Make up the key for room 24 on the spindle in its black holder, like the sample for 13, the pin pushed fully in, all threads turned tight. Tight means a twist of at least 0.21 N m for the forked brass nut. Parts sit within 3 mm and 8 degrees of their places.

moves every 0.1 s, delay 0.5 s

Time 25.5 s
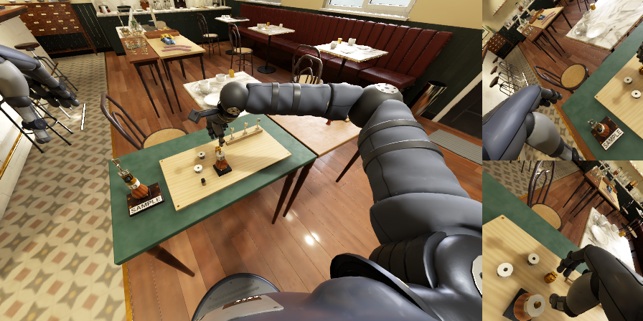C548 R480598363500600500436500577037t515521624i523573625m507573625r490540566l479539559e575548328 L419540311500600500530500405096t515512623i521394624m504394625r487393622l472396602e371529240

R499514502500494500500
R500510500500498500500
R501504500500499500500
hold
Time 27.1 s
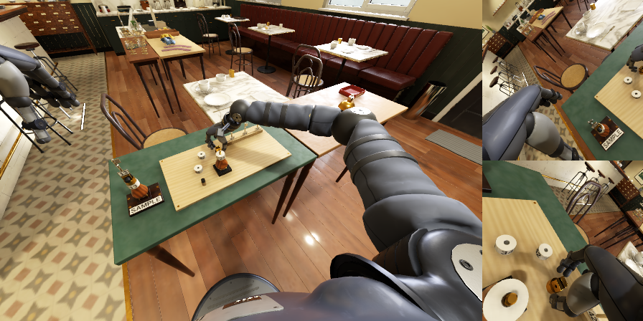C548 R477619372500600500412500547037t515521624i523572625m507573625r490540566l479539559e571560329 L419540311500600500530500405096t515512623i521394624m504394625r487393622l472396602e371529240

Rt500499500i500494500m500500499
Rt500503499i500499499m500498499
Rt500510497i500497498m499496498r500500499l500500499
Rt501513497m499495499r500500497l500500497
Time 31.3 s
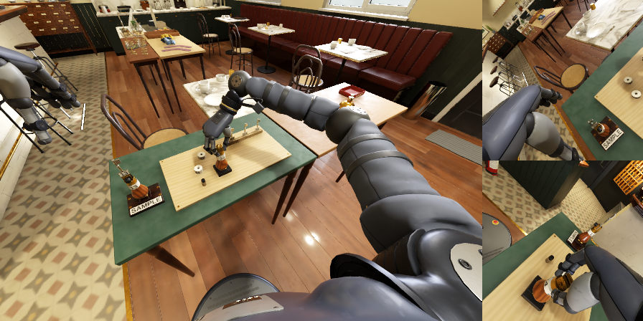C548 R483599349498600499424498435020t515528624i524562625m506564625r490542556l478542551e567560330 L419541311500600500530500405096t515512623i521394624m504394625r487393622l472396602e371529240

R501500500500545501500
R501500500500543500500
R500500500500541500500
R500501500500540500500
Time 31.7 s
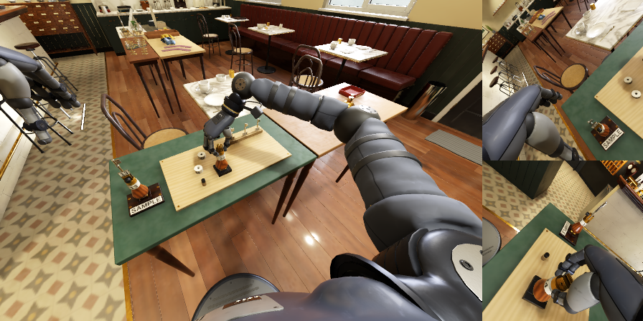C548 R483599349500600501407501464019t515528624i524562625m506563625r490542556l478542551e576558328 L419541311500600500530500405096t515512623i521394624m504394625r487393622l472396602e371529240

R500500500500541500500
R500500500500543500500t501513497i498493498m500492497r500501500
R500500500500546500500
R500500500499549500500
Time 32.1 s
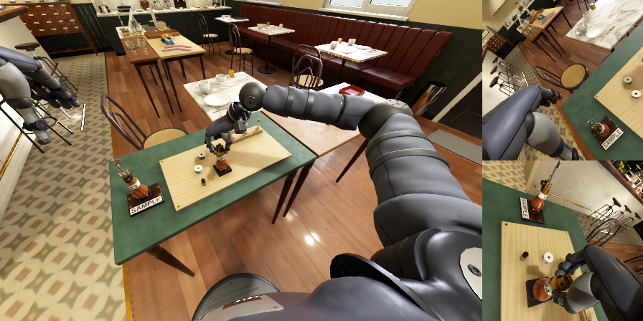C548 R483599349500600501404500529020t515529624i524562625m506564625r490542556l478542551e584552326 L419541311500600500530500405096t515512623i521394624m504394625r487393622l472396602e371529240

R500500500500552500500
R500500500500554500500e451499509
R499500500499555500500e447493506
R499500499499552499500e450480502
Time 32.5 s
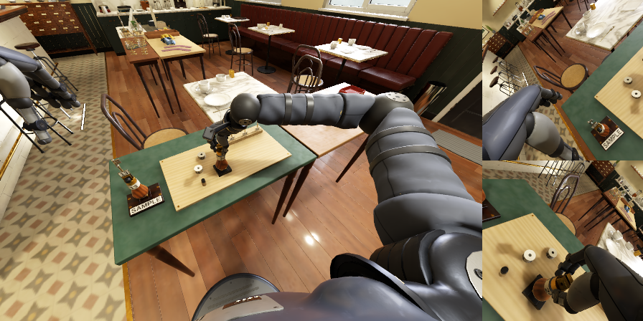C548 R483599349500600501434500575020t515529624i524562625m506564625r490542556l478542551e582550326 L419541311500600500530500405096t515512623i521394624m504394625r487393622l472396602e371529240

R500499499500542499500e458470497
R500499499500528499500t501509498i499496499m500495498e472471495
Rt500502500i500499500m500499500
R501499500500498500500t500499500i500501500m500501500e500487498
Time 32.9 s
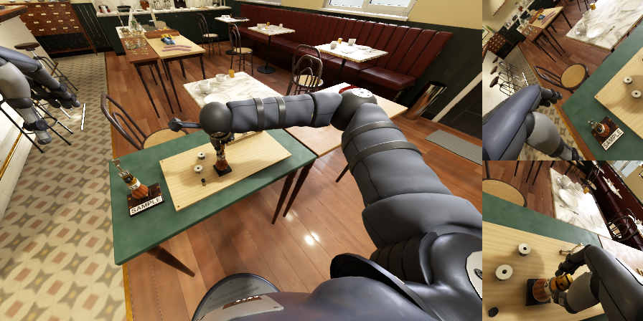C548 R483599349499600500508500600020t514528624i523562625m506564625r490543556l478542551e565550330 L419541311500600500530500405096t515512623i521394624m504394625r487393622l472396602e371529240

R501500500500485500500t500498500i500502500m500502500e509483497
R500500499499473500500t500497500i500504500m500503500
R500500499499460500500t500497500m500503500
R500500500500450500500t500498500
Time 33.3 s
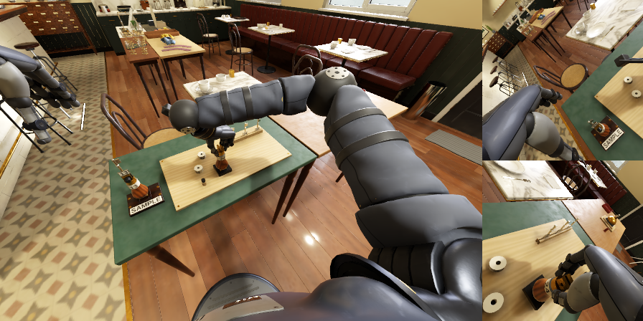C548 R483599349500600500558499581021t514527624i523563625m506564625r490543556l478542551e548538330 L419541311500600500530500405096t515512623i521394624m504394625r487393622l472396602e372529240

R501499500500446500500
R501499500500447501500i500501500m500501500r500499501l500499501
R500500500500450501500r500497503
R500500500500452501500t501500500i500502500r500498506l501498505e533509492
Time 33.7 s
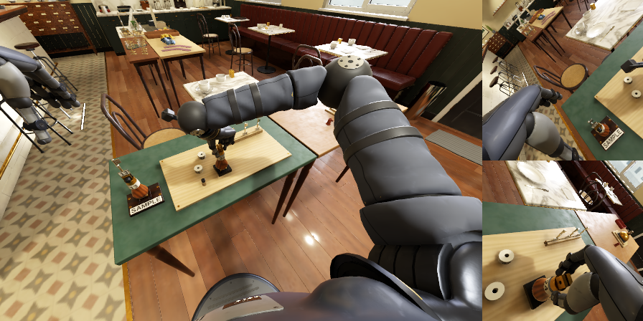C548 R483599349501600500522500597028t514524625i524567625m506567625r490543556l478542551e557534329 L419541311500600500530500405096t515512623i521394624m504394625r487393622l472396602e372529240

R500499501500457501500l500499504
R500499501500462501500r500499503
R500500501500464501500r500500502l500500502
R500500501500463501500r500500502e501510501
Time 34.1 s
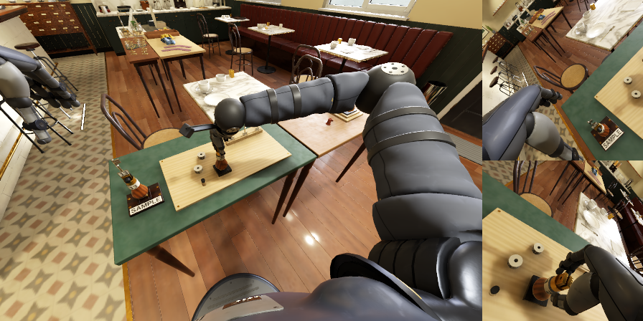C548 R483599349501600500454500589030t514524624i524568625m506568625r490542557l478541551e572536328 L419541311500600500530500405096t515512623i521394624m504394625r487393622l472396602e371529240

R500500500500463500500r500500502l501500502
R500499500500462500500r500500502e491515505
R500500500500458500500r500500502l500500502
R500500500500455500500
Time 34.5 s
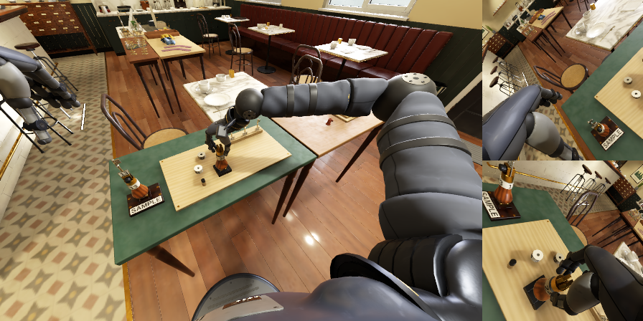C548 R483599349500600500407500538030t515524624i524569625m506569625r490540562l478540556e584541325 L419541311500600500530500405096t515512623i521394624m504394625r487393622l472396602e371529240

R500501500500451500500e463514510
R500501500500448500500l501499501
R499500499500446500500e447504507
R499500499501446500500t500502500i500499500m500498500
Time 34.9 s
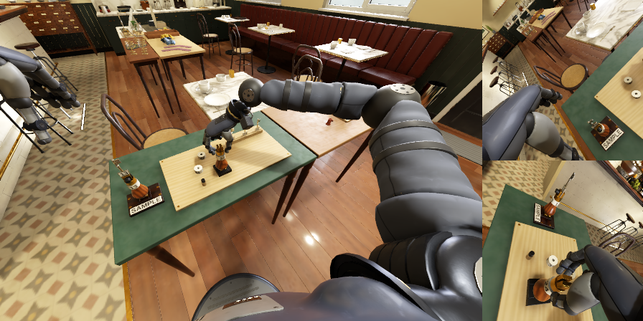C548 R483599349500600500401500488030t515524624i524569625m506569625r490540565l479540558e582546326 L419541311500600500530500405096t515512623i521394624m504394625r487393622l472396602e371529240

R500500500501454500500t500506500i500496500m500495500
R500500500500465499500i500496500e463495498 Le501500500
R501500500501479499500t500499500i500495500m500495500
R501499500501492499500t500498500i500495500m501500500
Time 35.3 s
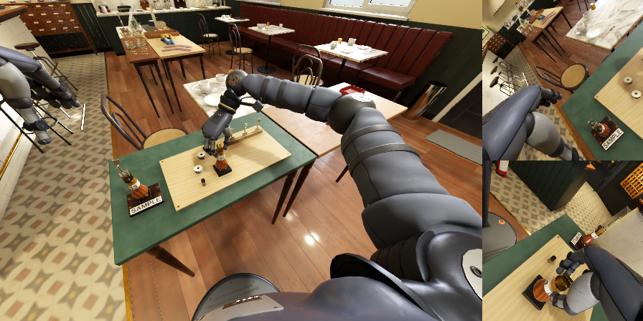C548 R483599349499600500436499423030t515524624i524569625m506569625r490540566l479539559e566552330 L419541311500600500530500405096t515512623i521394624m504394625r487393622l472396602e371529240

Ri500495500
Ri500497500
Rt500507498i500499499m500497499
R500501501501508500500t501510498i499498499m499495499r500500497l500500498
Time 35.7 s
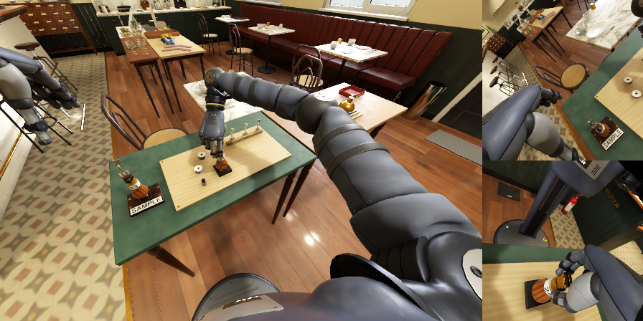C548 R483599349499600499495499400023t515526625i524565625m506564626r490540566l479539560e545551331 L419541311500600500530500405096t515512623i521394624m504394625r487393622l472396602e372529240

R500501501500519500500
R500500500500533500500i499496499m500496499r500500497l501500497
R501500500500545500500t501509498i499494498m500495498r500500497e547501501
R501500500500551500500t501510498r500500497l501501497
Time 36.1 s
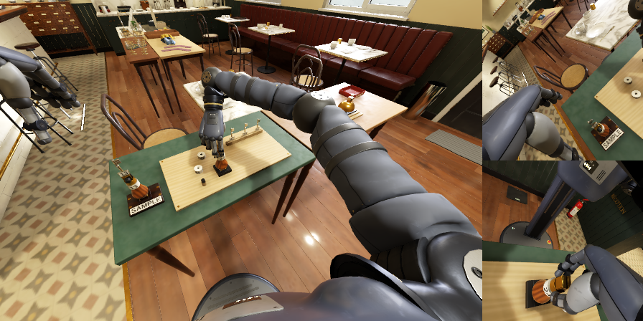C548 R483599349500600499496499400024t515524625i524562626m507565625r490540566l479539560e544551331 L419541311500600500530500405096t515512623i521394624m504394625r487393622l472396602e371529240

R500500500500552500500t501512497i499493498m500494498r500500497e552495493
R500500500500552501500t502513497m500494498r500500497l500500498
R501500500501551501500t502514496i499493498m500493497r500501497l500500498e542485489
R501500500501547501500l500500498e531474489
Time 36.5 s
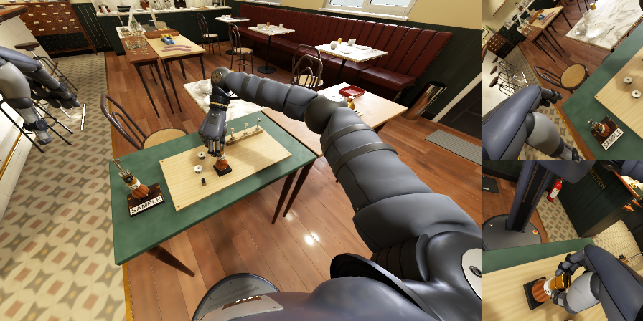C548 R483599349500600500460500408021t515527624i524563625m506563625r490540563l479539557e552553331 L419541311500600500530500405096t515512623i521394624m504394625r487393622l472396602e371529240

R500500500500541501500l500501498
R500500499500537500500r499501499
R500500499500535500500e503473494
R500500500500535500500
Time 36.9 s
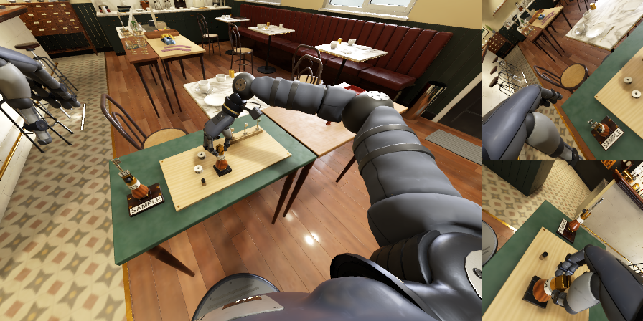C548 R483599349500600500407500464020t515528624i524563625m506563625r491540559l479540554e574551329 L419541311500600500530500405096t515512623i521394624m504394625r487393622l472396602e371529240

R501500499500534500500r500501499l500501499e490475497
R501500499500536500500
R500500500500540500500
R500500501500543500500i498492498r500502499
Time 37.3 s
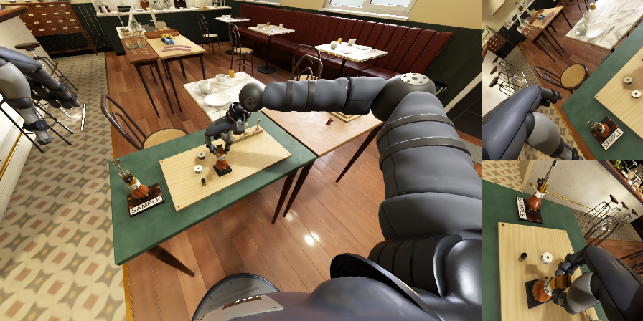C548 R483599349500600500403500524020t515528624i524563625m507563625r490541557l479540552e583540325 L419541311500600500530500405096t515512623i521394624m504394625r487393622l472396602e371529240

R500500500499547500500e462490506
R499500500499551499500
R499500500500553499500e449493504
R500500499500551499500
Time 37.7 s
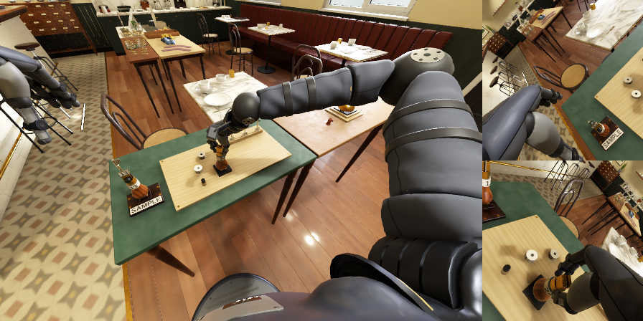C548 R483599349500600501435499576020t515528624i524563625m507563625r490542556l478541551e578529324 L419541311500600500530500405096t515512623i521394624m504394625r487393622l472396602e371529240

R500500498500541499500
R500500498499528500500t502509498i499494498m500495498
R500500499499513500500t501503500i500498500m500498500
R501500499499497500500t500499500i500501500m500501500e500497499
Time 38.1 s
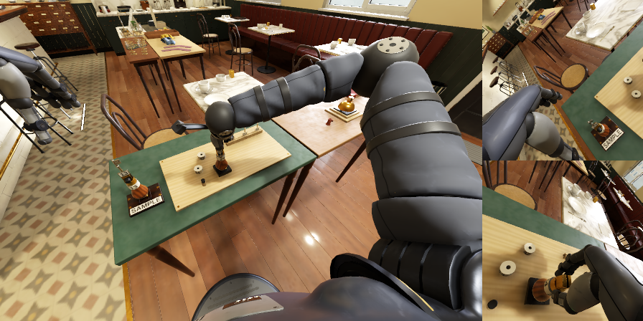C548 R483599349500600500494500600020t515528624i524562625m507563625r490543556l478541551e565526326 L419541311500600500530500405096t515512623i521394624m504394625r487393622l472396602e371529240

R500500499500478500500t500498500i500503500m500503500e517494499
R500500500500462500500t500497500i500503500m500504500
R501500500500452500500t500497500i500503500
R501500500500448500500t500499500m500502500e549503496
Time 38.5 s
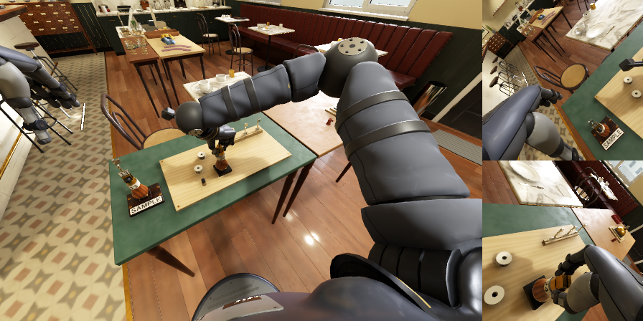C548 R483599349500600500546500589020t515527624i524563625m507563625r490543556l478541551e549527327 L419541311500600500530500405096t515512623i521394624m504394625r487393622l472396602e372529240

R501500500500447500500i500503500m500502500r500499501l500500501
R500499500500449500500r500499502l500499502e541507493
R500499500500456501500r500497503l501497503e529502493
R500500501499462501500r500498506l501498505
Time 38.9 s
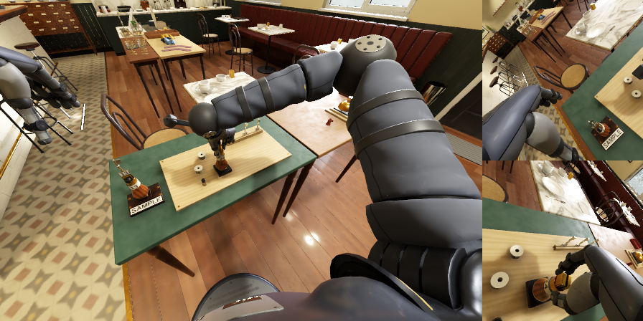C548 R483599349500600500498500600028t515524624i524566626m507567625r490543556l478541551e561527327 L419541311500600500530500405096t515512623i521394624m504394625r487393622l472396602e371529240

R500500501499466500500r500499504l500499503
R500499501500467501500r500500503l500500502
R500499501500467501500r500500502l500500502e509524503
R500500501500467501500e506538506
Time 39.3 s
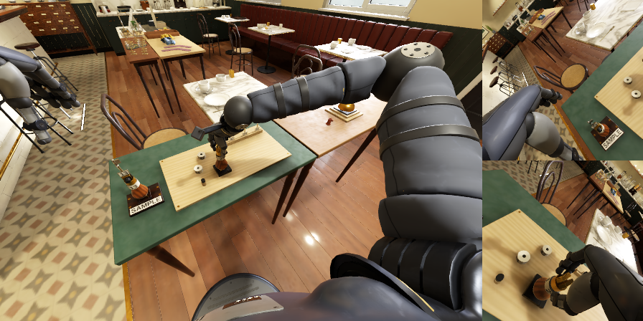C548 R483599349501600501436500576030t515524624i524569626m507569625r490542557l478541552e575528325 L419541311500600500530500405096t515512623i521394624m504394625r487393622l472396602e371529240

R500500500500464500500r500500502e499548508
R501501501501459500500r500500502l501500502
R500501501500454500500r500500502
R499500500500450500500r500500502
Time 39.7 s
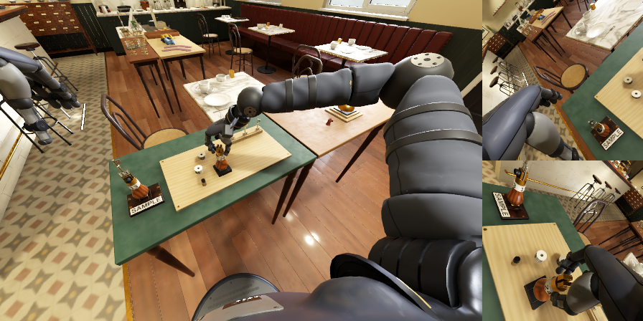C548 R483599349500600500406500534030t515524624i524569626m507569625r490541562l478539556e581532324 L419541311500600500530500405096t515512623i521394624m504394625r487393622l472396602e371529240

R499500499501447500500l500500501
R499500500501446500500e448503508
R500500500500446500500t500505500i500494500m500495500
R500500500500450499500
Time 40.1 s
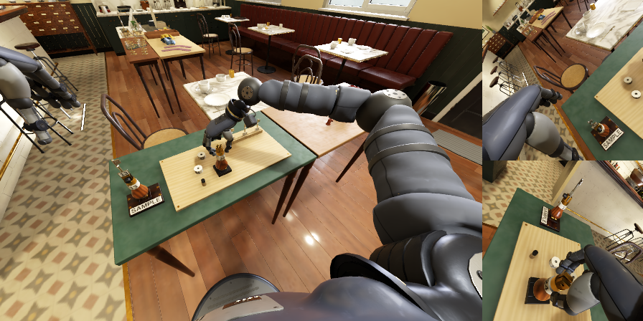C548 R483599349500600500403500477030t515524624i524569626m507569625r490540565l479539559e580549327 L419541311500600500530500405096t515512623i521394624m504394625r487393622l472396602e371529240

R500500500501459499500t500505500i500493500m500495500e456494499
R500499500501476499500t500499500i500493500m500499500
Rt500503499i499497499m500498499
Rt500510497i499496498m500496498r500500498l500501498
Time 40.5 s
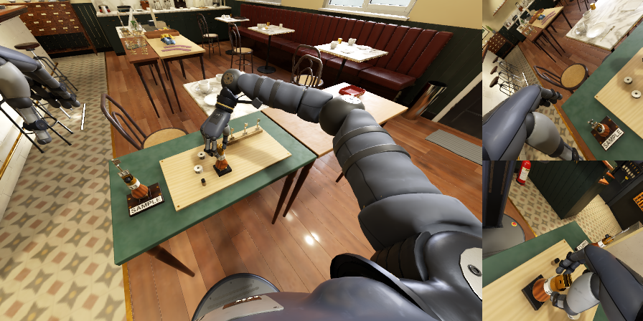C548 R483599349499600500449499414030t515524624i524569626m507569625r490540566l479539560e561553331 L419541311500600500530500405096t515512623i521394624m504394625r487393622l472396602e371529240

Rt500516496i498495498m499494498r500500497l501500497
Rt500511497i499495498m499496498l501500497
Rt500510498r500500497l501500497
R499499500m500495498r500500497
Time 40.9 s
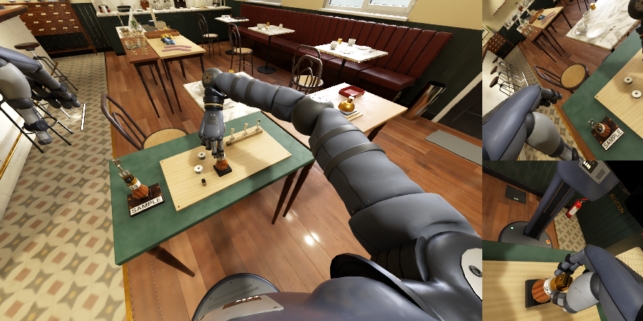C548 R483599349499600499496499400023t516525625i524562626m507564625r490540566l479539560e544553331 L419541311500600500530500405096t515512623i521394624m504394625r487393622l472396602e371529240

Rl500500498
Rr499500497l500500498
hold
Rr500501497l500501498
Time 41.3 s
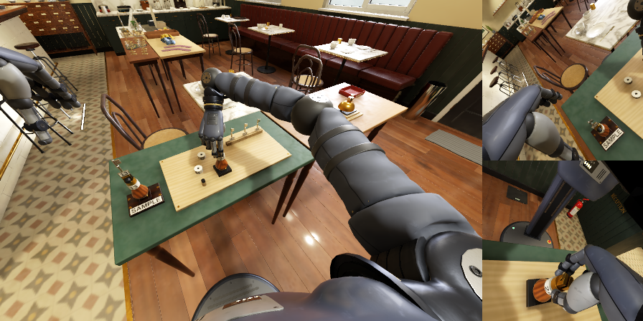C548 R483599349500600499496499400021t516528624i524563625m506564625r491540563l479539556e544553331 L419541311500600500530500405096t515512623i521394624m504394625r487393622l472396602e371529240

hold
R500499500500507500500
R500499500500518500500t499510498r500501498l500501499
R501499500500531500500e533501502
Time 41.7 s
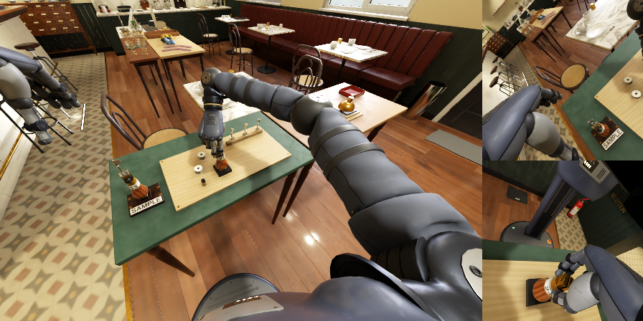C548 R483599349500600500496500400021t516528624i524563625m506564625r490540559l479539554e543553331 L419541311500600500530500405096t515512623i521394624m504394625r487393622l472396602e371529240

R501499500501543500500
R501499500500550500500t502511497r499501499l500501499
R501499500500553501500t503513496i499495499m500494498e554498495
R500499499500552501500t503515496i499494499m500493498
R500499499500551501500r500501500e542487490
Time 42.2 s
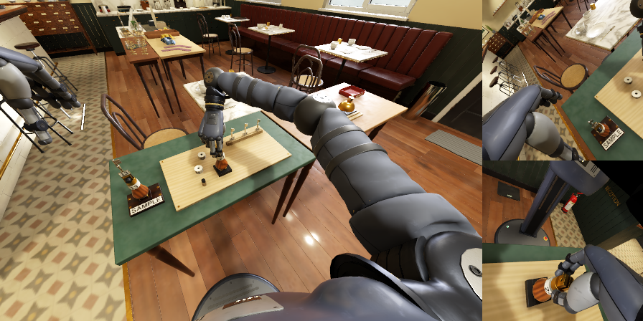C548 R483599349500600500483500401021t514528624i524563625m506564625r490541557l479540552e547553331 L419541311500600500530500405096t515512623i521394624m504394625r487393622l472396602e372529240

R500499500500547501500i499493498e532478490
R500499500500541501500m499492497
R500499499500538500500e512475493
R500499499500536500500
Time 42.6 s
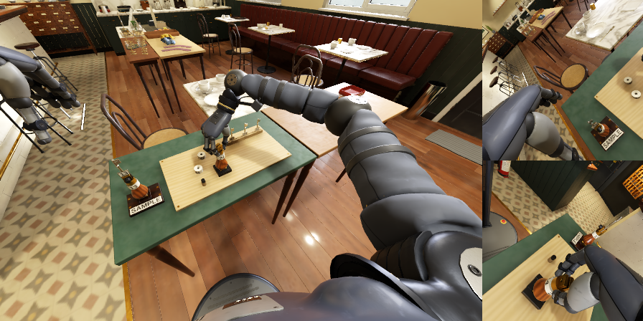C548 R483599349501600500416501445020t514528624i524563625m506565625r490543556l478542551e573552329 L419541311500600500530500405096t515512623i521394624m504394625r487393622l472396602e371529240

R500499500500535500500e499475496
R500499500500536500500
R500499500500538500500e486483501
R499499500500540500500
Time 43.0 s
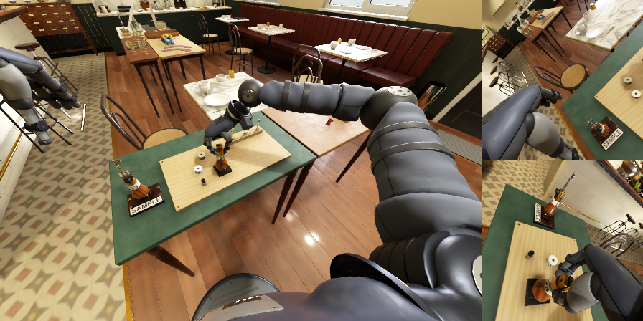C548 R483599349500600500400500502020t514528624i524562626m506565625r490543556l478542551e582546326 L419541311500600500530500405096t515512623i521394624m504394625r487393622l472396602e371529240

R499499500500543500500
R499499500500547500500e464489506
R499499500500551500500
R500499500500553500500
